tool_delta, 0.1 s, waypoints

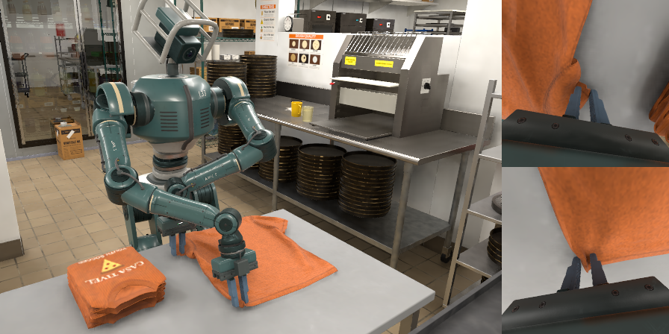R -15 659 874, 16 96 -23, 82 0 57, 19. L -217 660 1115, -1 100 0, -83 -1 -56, 17. Base. Camera 675, 1 32 95, 100 -2 0

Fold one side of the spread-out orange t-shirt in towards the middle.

R500501502501500500493 L500500502500500500495 B500500500
